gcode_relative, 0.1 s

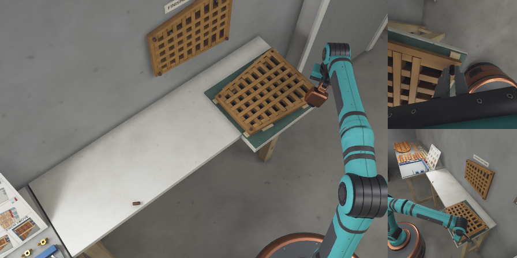R 545 -546 59, 0 0 -100, -92 -39 0, 11. Camera 268 433 1419, 33 -32 -89, -70 -71 -1

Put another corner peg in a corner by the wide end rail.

G91 G1 X-0.2 Y0.0 Z-2.5 A0.0 B0.0 C0.0 S0.0
